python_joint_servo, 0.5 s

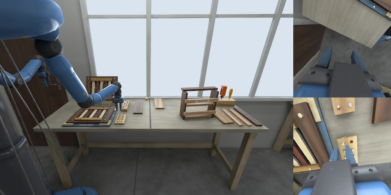R joints 42 16 84 0 -99 -28, 418 -516 82, 1 0 -100, -23 -97 -1, 24. L joints -10 46 71 0 -113 -80, 671 113 291, 6 -1 -100, -100 -1 -6, 63. Torso joints 806. Base. Camera -696 -516 648, 90 -21 -38, -23 -97 0
right.servo_j([0.728, 0.271, 1.464, 0.007, -1.733, -0.493])
right.gripper.move(0.024)
left.servo_j([-0.171, 0.803, 1.234, 0.002, -1.979, -1.394])
left.gripper.move(0.063)
torso.move(0.806)
base.move(0.000, 0.000, 0.000)

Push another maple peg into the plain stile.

right.servo_j([0.733, 0.267, 1.442, 0.002, -1.710, -0.500])
left.servo_j([-0.171, 0.803, 1.233, 0.002, -1.979, -1.394])
